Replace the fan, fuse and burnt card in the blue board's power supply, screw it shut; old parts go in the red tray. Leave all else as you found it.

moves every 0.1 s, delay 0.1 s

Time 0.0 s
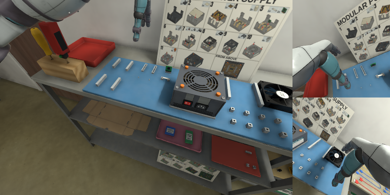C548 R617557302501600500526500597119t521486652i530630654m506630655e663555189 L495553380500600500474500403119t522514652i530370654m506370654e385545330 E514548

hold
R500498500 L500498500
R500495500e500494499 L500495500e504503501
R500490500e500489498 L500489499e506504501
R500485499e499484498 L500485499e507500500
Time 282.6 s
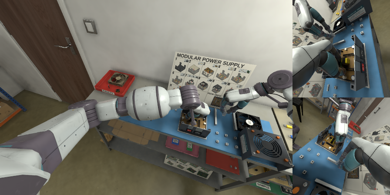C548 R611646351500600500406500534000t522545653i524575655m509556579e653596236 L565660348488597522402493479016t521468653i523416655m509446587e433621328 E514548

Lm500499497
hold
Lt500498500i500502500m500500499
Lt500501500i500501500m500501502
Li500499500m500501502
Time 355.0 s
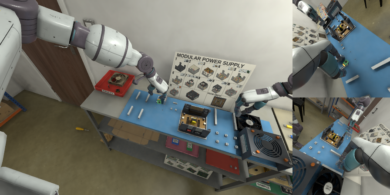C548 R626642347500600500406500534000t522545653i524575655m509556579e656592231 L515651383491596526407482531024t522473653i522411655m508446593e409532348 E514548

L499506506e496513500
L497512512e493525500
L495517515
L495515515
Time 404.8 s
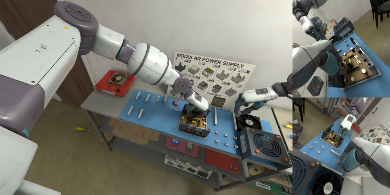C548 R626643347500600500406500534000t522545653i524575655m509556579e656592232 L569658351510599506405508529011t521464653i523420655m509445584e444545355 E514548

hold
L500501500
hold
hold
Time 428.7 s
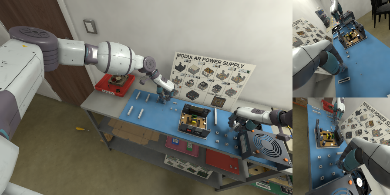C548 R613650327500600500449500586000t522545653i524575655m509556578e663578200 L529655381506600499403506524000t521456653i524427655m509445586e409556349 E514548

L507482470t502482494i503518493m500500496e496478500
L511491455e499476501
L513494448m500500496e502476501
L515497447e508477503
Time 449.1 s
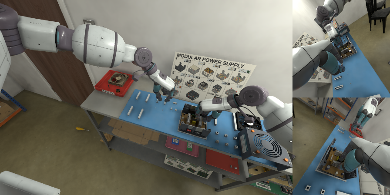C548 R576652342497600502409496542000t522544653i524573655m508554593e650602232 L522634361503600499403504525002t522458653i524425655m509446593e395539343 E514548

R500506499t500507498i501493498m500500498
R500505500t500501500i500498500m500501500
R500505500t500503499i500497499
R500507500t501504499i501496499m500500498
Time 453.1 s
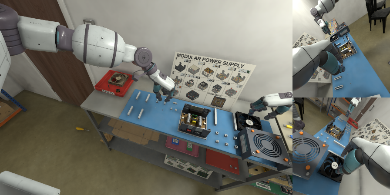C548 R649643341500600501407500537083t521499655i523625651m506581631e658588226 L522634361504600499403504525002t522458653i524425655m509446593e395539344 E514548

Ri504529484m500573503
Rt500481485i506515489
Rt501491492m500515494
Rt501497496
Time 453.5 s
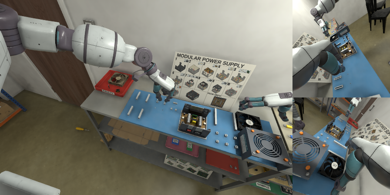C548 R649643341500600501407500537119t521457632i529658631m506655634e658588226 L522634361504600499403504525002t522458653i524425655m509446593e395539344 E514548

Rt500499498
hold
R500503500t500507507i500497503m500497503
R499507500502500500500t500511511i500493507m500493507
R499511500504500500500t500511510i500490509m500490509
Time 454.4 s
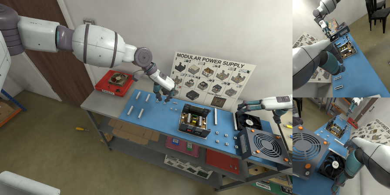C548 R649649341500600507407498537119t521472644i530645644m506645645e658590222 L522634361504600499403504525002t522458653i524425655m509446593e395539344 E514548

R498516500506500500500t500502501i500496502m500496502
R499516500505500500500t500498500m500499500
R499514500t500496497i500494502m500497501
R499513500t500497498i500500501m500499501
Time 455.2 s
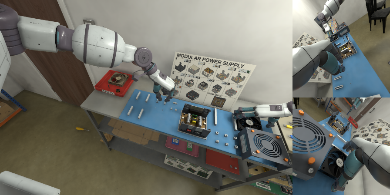C548 R648660341501599515407495537119t521476646i530639648m506640649e657594219 L522634361504600499403504525002t522458653i524425655m509446593e395539343 E514548

R500508500t500499500i500502499m500501500
R500507500
hold
R500502500
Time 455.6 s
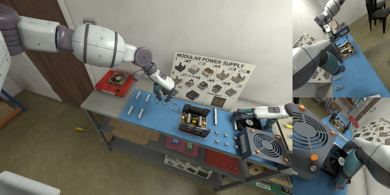C548 R648663341501599515407495537119t521476646i530640648m506640649e656595219 L522634361504600499403504525002t522458653i524425655m509446593e395539344 E514548

hold
Rt501504502i500497502m500496502
Rt501507504i500493504m500493504
Rt500510505i500490506m500490505
Rt500511505i500488506m500488504
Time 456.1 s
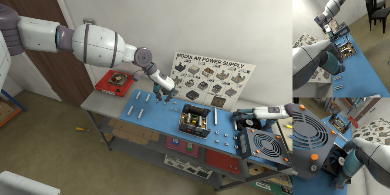C548 R648663342500599516407494536119t522481649i529638649m506637651e656596220 L522634361504600499403504525002t522458653i524425655m509446593e395539344 E514548

Rt500510503i500486504m500486502
Rt500509502i500485503m500495501
Rt500497499i500486502m500501500
Rt500493498i501490502
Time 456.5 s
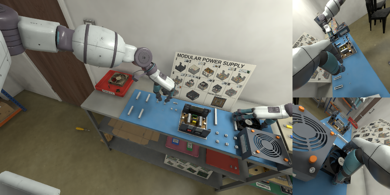C548 R648662342499599516407493536119t521491653i529632652m506630654e656596220 L522634361504600499403504525002t522458653i524425655m509446593e395539344 E514548

Rt500495499i501504499m500501500
Rt500505501i500500501m500498500
Rt501514503i500494502m500494501
Rt501516503i500490503m500492501
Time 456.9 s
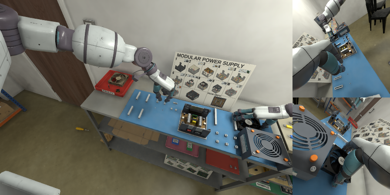C548 R648663342499599516407493536119t521486652i529633651m506633653e656596220 L522634361504600499403504525002t522458653i524425655m509446593e395539344 E514548

hold
Rt500513503i500486505m500488501
hold
hold
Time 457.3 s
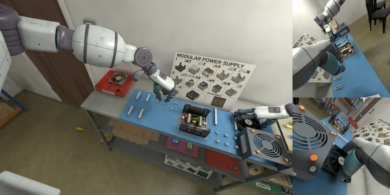C548 R648662342499599516407493536117t521494654i529631653m506632654e656596220 L522634361504600499403504525002t522458653i524425655m509446593e395539344 E514548

Ri500488504
hold
hold
hold
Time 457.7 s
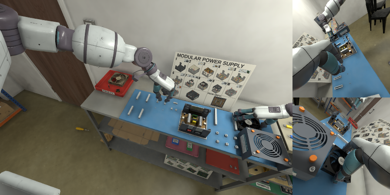C548 R648662342498599516407493536117t521494654i529631653m506631654e656596220 L522634361504600499403504525002t522458653i524425655m509446593e395539344 E514548

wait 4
R502496500e504492497
R502484500t502514503
R502468500500500498500
R500457500500498500500t501514502i500490503m500493501
R495454500500497501500t500510501i500495501
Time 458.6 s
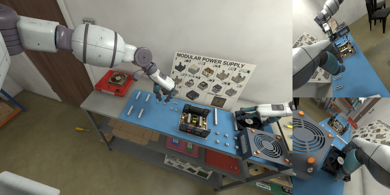C548 R648653341500599516407494536098t521502656i529620656m506621654e658590218 L522634361504600499403504525002t522458653i524425655m509446593e394539343 E514548

R489456500500497502500i500496501m500497500
R484471500t500502500
R489488500500499501500t500501499i500498500m500498500
R496500500t500483497i501511497m500500499
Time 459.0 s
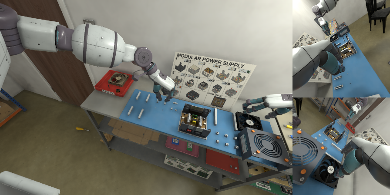C548 R644639341498599516406492533086t521510656i529616657m506618655e660587218 L522634361504600499403504525002t522458653i524425655m509446593e395539343 E514548

Rt500486497i501509497m500497500
Rt500492498i501504498
Rt500500499i500494499
Rt500503500i500496500
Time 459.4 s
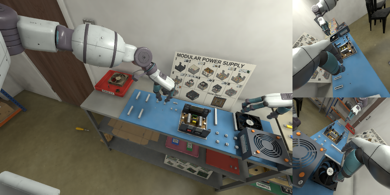C548 R643639341497599516406492532100t521498654i530622655m506615655e659587218 L522634361504600499403504525002t522458653i524425655m509446593e395539343 E514548

R500500500t500503500i500496500 L500500500
Rt500501500i500499500m500499500
Rt500506501i500495501m500497500
R501502500t500497500i500502500m500504500
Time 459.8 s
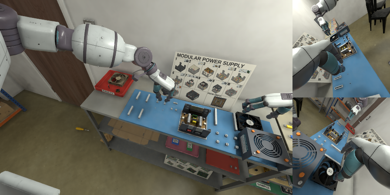C548 R643639341497599516406492532093t522501654i530616655m506613655e659587218 L522634361504600499403504525002t522458653i524425655m509446593e395539343 E514548

R504510499t500492500i500506500m500509500
R508520499500501499500t500488499i500510499m500512500
R512529499499501498500t500489498i500510499m500511500
R514531499499501498500t500490497i500510498m500511499
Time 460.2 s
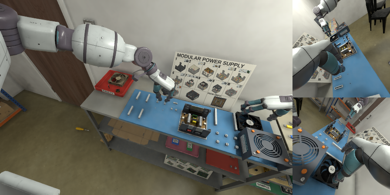C548 R646645341498599516406493533115t522491653i530626654m506625655e659589219 L522634361504600499403504525002t522458653i524425655m509446593e395539344 E514548

R511527499499501499500t500488495i500510496m500511496
R508519499500501499500t500489494i500510494m500511494
R504510499t500489494i500511494m500509494
Rt500494496i500510494
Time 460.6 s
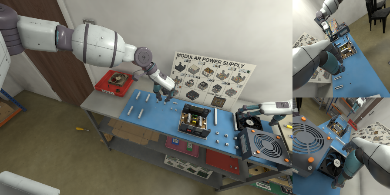C548 R650654341499599515406494534119t522479648i530636651m506638650e657592219 L522634361504600499403504525002t522458653i524425655m509446593e395539343 E514548

Ri500503497
Ri500500499
Rm500501500
hold
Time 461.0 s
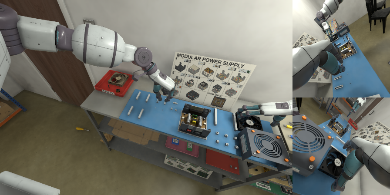C548 R650654340500599515406495534119t522474645i530641646m506642648e657592219 L522634361504600499403504525002t522458653i524425655m509446593e395539343 E514548

hold
R500510500
R501519500
R501521499
R503513500
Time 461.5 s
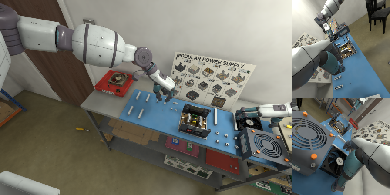C548 R650660340500599515406495534119t522474645i530641646m506642648e656595219 L522634361504600499403504525002t522458653i524425655m509446593e395539343 E514548

R504506499
R506503498
R507501498
R507501498
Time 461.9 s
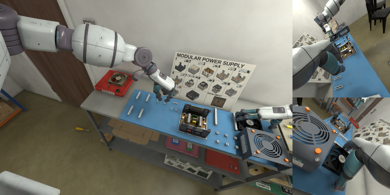C548 R653662340500599515406494534119t522474645i530642646m506642648e656595220 L522634361504600499403504525002t522458653i524425655m509446593e395539344 E514548

R505502498
R504504498i500498501
R503506499e501498501
R503506499i500496502
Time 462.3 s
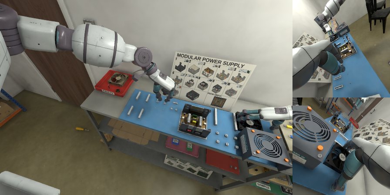C548 R654662339499599516406494534119t522474645i530645645m505643647e656595220 L522634361504600499403504525002t522458653i524425655m509446593e395539344 E514548

R503505499m500498500
Ri500494503
Ri500493503m501497501
Ri501492503
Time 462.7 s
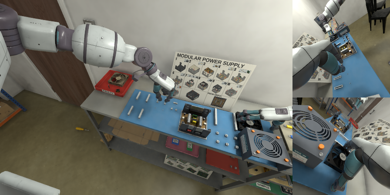C548 R655662339498599516406493534119t522474645i529645645m505643647e657595220 L522634361504600499403504525002t522458653i524425655m509446593e395539344 E514548

Ri501491503m501497501
Ri501491504m501497501
R501504500
R497503501
R493501502i501492504m500497501
R490502503
R489504504m500500501
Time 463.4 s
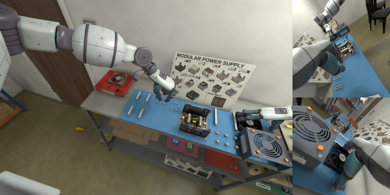C548 R653662340498599516406492534119t522474645i530640647m506640648e656595220 L522634361504600499403504525002t522458653i524425655m509446593e395539344 E514548

R492507503i501497501m500502500
R496508501i501499500
R500507500
Ri501498501
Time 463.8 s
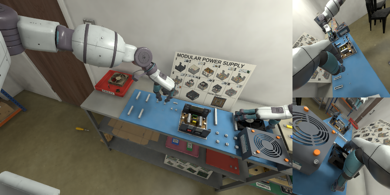C548 R650662341498599516406493534119t522474645i530639647m506641648e656596220 L522634361504600499403504525002t522458653i524425655m509446593e395539344 E514548

hold
R500502500i500499500m499500500
Ri500499500
Ri500499500
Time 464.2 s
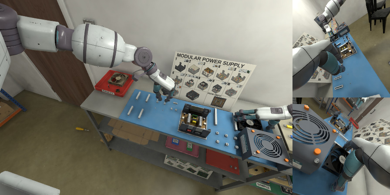C548 R650663340499599516406493534119t522474645i530639647m506642648e656596220 L522634361504600499403504525002t522458653i524425655m509446593e395539344 E514548

Ri500500501
R502502500i500501500
R504502499
R505502498
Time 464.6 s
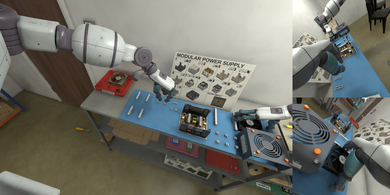C548 R651663340499599515406494534119t522474645i530641647m506644647e656596220 L522634361504600499403504525002t522458653i524425655m509446593e395539344 E514548

R506502498m500497500
R507502498
R507501498m501493501
R508501498i500495502m501491502
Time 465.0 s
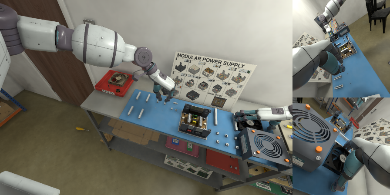C548 R652664340499599515406494534119t522474645i530645645m505648646e656596220 L522634361504600499403504525002t522458653i524425655m509446593e395539343 E514548

R509500497m501489502
R510500497i500493503m501487503
R510501496i500492503m501487503
Rt502501500i500496502m500496502
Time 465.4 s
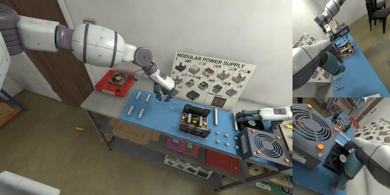C548 R655663339500599515406495534119t522474645i530641646m506641647e657595220 L522634361504600499403504525002t522458653i524425655m509446593e395539343 E514548

Ri500499500
Rt501500500i500502499m500500501
Rt498499500i500503499m500501500
Rm500504499
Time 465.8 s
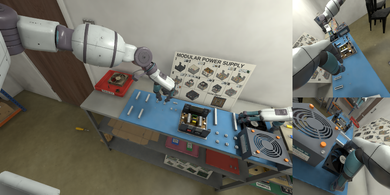C548 R655664339500599515406495534119t524475645i530639647m506637649e656595219 L522634361504600499403504525002t522458653i524425655m509446593e395539343 E514548

hold
R500500500t500503501i500499501m500501501
R498499501t500506504i500495503m500495504
R496498501500499500500t500509505i500492505m500492505
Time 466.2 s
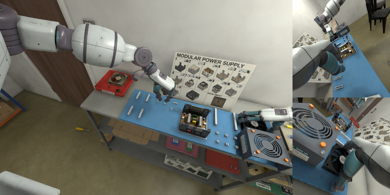C548 R655664339500599515406495534119t522476646i530641647m506640649e656595219 L522634361504600499403504525002t522458653i524425655m509446593e395539343 E514548

R496498501t500511506i500490506m500490505
Rt500511505i500489505m500489503
R498500501t500511503i500489503m499489501
Rt500510501i500500499m499489500
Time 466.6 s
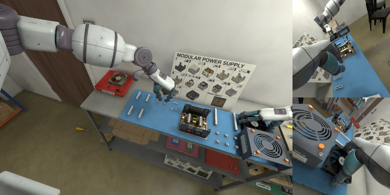C548 R654663339500599515406495533119t521487652i530630653m506628654e656595220 L522634361504600499403504525002t522458653i524425655m509446593e395539343 E514548

Rt500504501i500499500m500500501
Rt500510503i500495502m500499501
Rt499515504i500490504m501496501
Rm500494500
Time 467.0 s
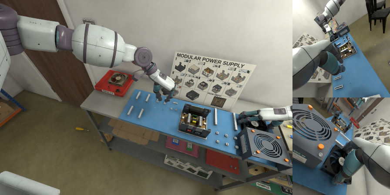C548 R654663339500599515406494533119t522489653i530629653m506628655e656595220 L522634361504600499403504525002t522458653i524425655m509446593e395539343 E514548

Rt500518504i499487504m500491501
Rt500517504
hold
Ri500488503m500493500
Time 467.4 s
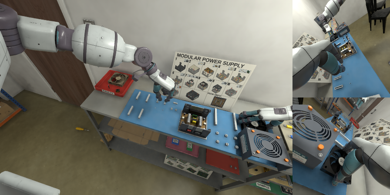C548 R654663339499599515406494533119t521487652i530629654m506626655e656595220 L522634361504600499403504525002t522458653i524425655m509446593e395539344 E514548

hold
hold
R500492500
R500480500
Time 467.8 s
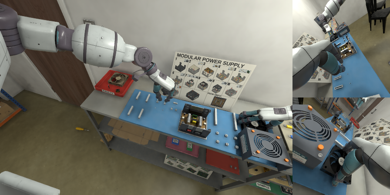C548 R654663339500599515406495533119t521487652i530628654m506627655e656595220 L522634361504600499403504525002t522458653i524425655m509446593e395539344 E514548

R500464501
R499455500e508481497
R494453500e508480496
R485458500
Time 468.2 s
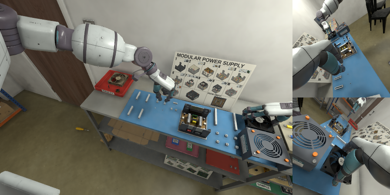C548 R653648339500599515406495533119t521487652i530628654m506627655e659588218 L522634361504600499403504525002t522458653i524425655m509446593e395539343 E514548

R471472500
R458484501
R449494501
R444497502
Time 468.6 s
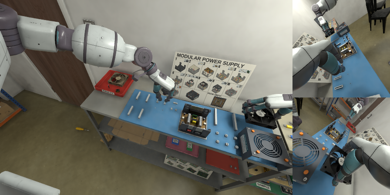C548 R640638340500599515406495533119t521488652i530628654m506627655e660586216 L522634361503600499403504525002t522458653i524425655m509446593e395539343 E514548

R442500502e498505504
R442500502t500519504i499490503m501492500e497506506
R443499502e496508508
R442499502e494511511
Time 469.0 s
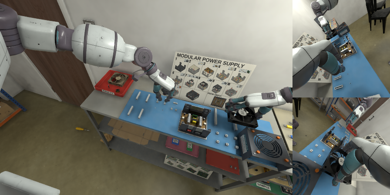C548 R617638341500599515406495533119t521489653i530630654m506627654e659589219 L522634361503600499403504525002t522458653i524425655m509446593e395539343 E514548

R443500501e493513513
R442499502e492514515
R443499501e491515518
R443499501e490515520
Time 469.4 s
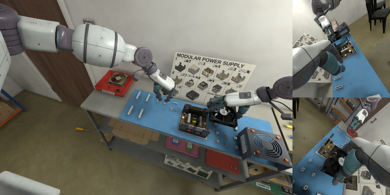C548 R593638342500599515406495533119t521489653i530629654m506627654e655595226 L522634361503600499403504525002t522458653i524425655m509446593e395539344 E514548

R447500501
R453500502
R467503501
R481506500
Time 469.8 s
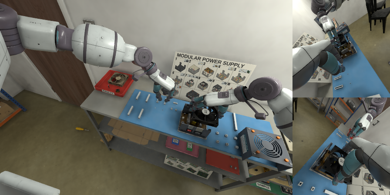C548 R574638343500599515406495533119t521489653i530629654m506627654e652599232 L522634361503600499403504525002t522458653i524425655m509446593e395539343 E514548

R492504500
hold
hold
hold
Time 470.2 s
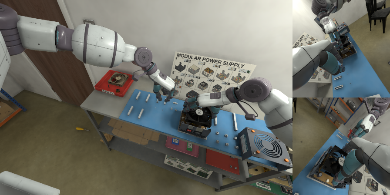C548 R569639343500599515406495533119t521489653i530629654m506627654e650602234 L522634361503600499403504525002t522458653i524425655m509446593e395539343 E514548

R499501500497500498500
R498501501494500495500
R498501503493500493500
R498501503493500493500
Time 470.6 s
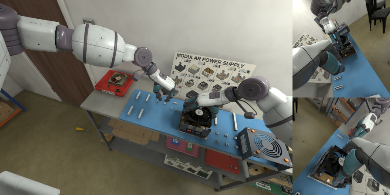C548 R569640343503599511406499533119t521489653i530629654m506627654e649602237 L522634361503600499403504525002t522458653i524425655m509446593e395539344 E514548

R499504502
R499507500498500498500
R500508499
R499505500
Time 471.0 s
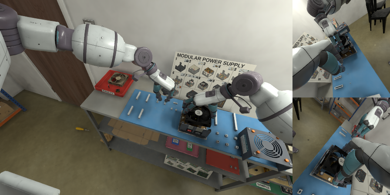C548 R569642343509599504406507533119t521489653i530629654m506627654e648602242 L522634361503600499403504525002t522458653i524425655m509446593e395539343 E514548

R499504501
R499504501
R499504500501500502500
R500504500502500504500
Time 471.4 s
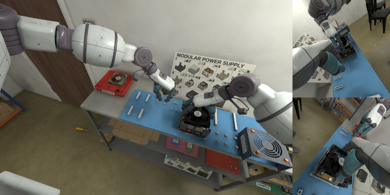C548 R568644344509599504406507533119t521489653i530629654m506627654e647603242 L522634361504600499403504525002t522458653i524425655m509446593e395539343 E514548

R501504498503500505500
R501504498505500505500
R501505498506500505500
R502505498506500505500
